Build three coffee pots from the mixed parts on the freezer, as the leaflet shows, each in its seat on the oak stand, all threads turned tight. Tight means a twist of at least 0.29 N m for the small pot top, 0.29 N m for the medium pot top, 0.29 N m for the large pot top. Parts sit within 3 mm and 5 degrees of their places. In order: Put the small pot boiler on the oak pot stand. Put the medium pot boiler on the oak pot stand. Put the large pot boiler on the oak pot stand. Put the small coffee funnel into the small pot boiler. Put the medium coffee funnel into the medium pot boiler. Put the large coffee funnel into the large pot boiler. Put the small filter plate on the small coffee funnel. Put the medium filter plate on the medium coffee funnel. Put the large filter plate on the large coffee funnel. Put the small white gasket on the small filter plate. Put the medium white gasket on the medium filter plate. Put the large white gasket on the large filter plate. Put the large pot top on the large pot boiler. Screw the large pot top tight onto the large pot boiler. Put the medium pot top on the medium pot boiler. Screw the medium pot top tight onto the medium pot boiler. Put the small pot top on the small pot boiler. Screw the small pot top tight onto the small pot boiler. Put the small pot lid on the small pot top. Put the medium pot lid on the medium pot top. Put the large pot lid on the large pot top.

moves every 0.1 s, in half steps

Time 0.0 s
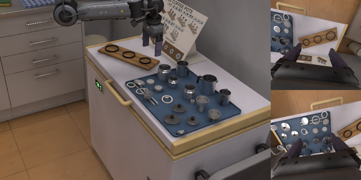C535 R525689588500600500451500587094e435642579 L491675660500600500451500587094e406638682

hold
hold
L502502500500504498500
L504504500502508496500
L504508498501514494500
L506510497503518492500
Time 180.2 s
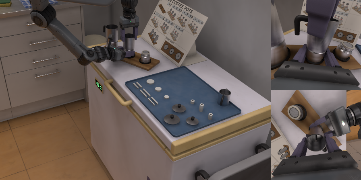C535 R498717671500600500409500459064e557622636 L500735672571523567569500427058e398667628

hold
hold
R500500500500500500500
R500496500 L496498499
R500474500e505470512 L482494485
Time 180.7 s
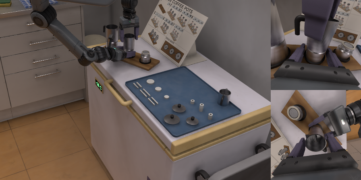C535 R498717671500600500408500461073e557623636 L500735672569523568570500429071e398667627

R504448498500498500500e513438521 L464490468
R520430485500488500500e531416516 L453484453
R541430464500476500493e551416498 L454484443501500498492
R568460437498460499500e574444468 L490488440501498498500
R589492415497448500500e588474438 L531494440
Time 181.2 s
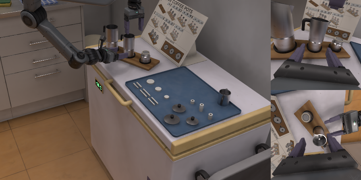C535 R505702665500600501414501449073e569604636 L490731661569523568570500429071e388667623

R600506408497444500500e592484421 L562498445
R600508411500442500500e587482411 L568502450500498500500
R597508412500442500500e583480400 L562500460
R595508410500442500500e574482390 L553502464
R595510410500442500500e564482379 L538502477
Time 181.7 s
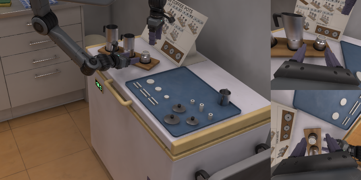C535 R534704638500600500459500409066e592599610 L507731646568522569571500430063e403670613

R597510412500442500500 L521500484500498500500
R596508413500442500500 L509500492
R595508410500442500500
R595508410500442500500
R597508412500442500500
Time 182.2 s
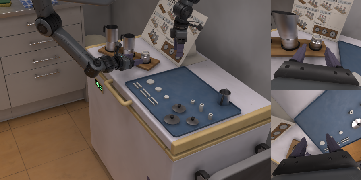C535 R561706613500600500513500401066e603593568 L510731644568522570572500430063e407670610

R598508410500440500500
R598508410498440499500
R595508410501442498500
R596508413501442498500
R597508412500440500500
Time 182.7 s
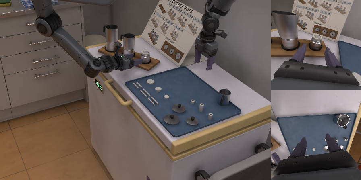C535 R588709588500600500564500423066e596586535 L510731644568522570572500430063e407670610

R594508415500442500500
R588514420501448498500e483486467
R575524432500454500500e492494485
R549540457500470500500
R524552478500484500500
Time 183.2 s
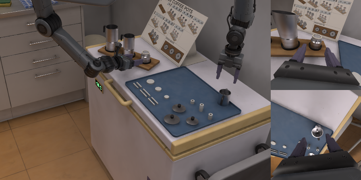C535 R610715568499600500591501458066e593583529 L510731644568523570572500430063e407670611

R508544494e521508541
R501528498e516504531
R500512500
R500504500
hold
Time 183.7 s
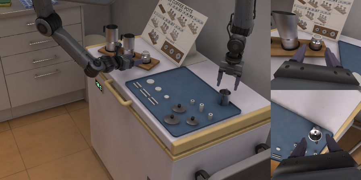C535 R611722567499600500592501461066e596585536 L510731644568522570572500430063e407670610

hold
hold
R497516500500500497500
R497534500e518514538
R496544502e519520549
R499544502e517522545
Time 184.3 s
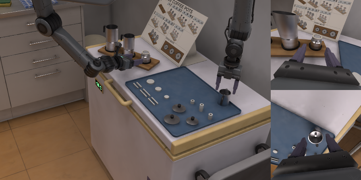C535 R610727567501600500592500461066e599588543 L510731644568522570572500430063e407670610

R500536500
R498528499
R500520500
R500514500
hold
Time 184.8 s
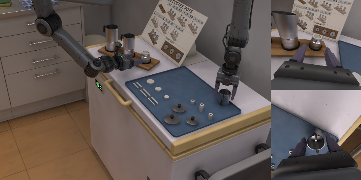C535 R610736567501600500592500461066e601593550 L510731644568522570572500430063e407670610

hold
R500500500500500500476
hold
hold
hold
hold
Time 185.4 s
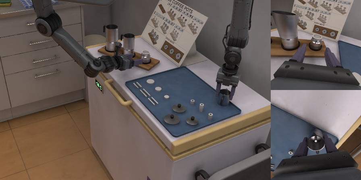C535 R610736567501600500592500461053e601593550 L510731644568522570572500430063e407670610

hold
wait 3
Le495502491
Le491502482
R498492499 L503502503
R497470500 L514504514500502500500
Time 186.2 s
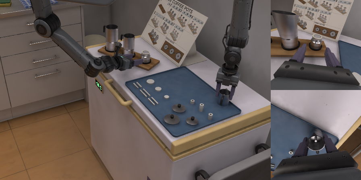C535 R610735567500600500592500461052e601592549 L510731644568523570572500430063e406670608

R491448511500494500500 L526506525500504500500
R469436534500482500500 L531508531500504500500
R443440556499470502500 L530510533
R423458577499458502500 L530510530
R413474589500452500500 L528510529
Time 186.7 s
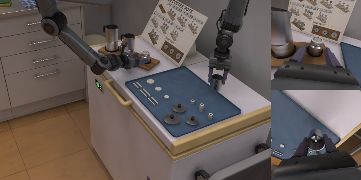C535 R598721579500600500598500482052e599585541 L518734652569522568570500429063e415669610

R409480591500450500500 L522508524
R407480589500450500500 L516508516
R407480589499452502500 L512506510
R409480591499452502500 L508504509
R410480592500450500500
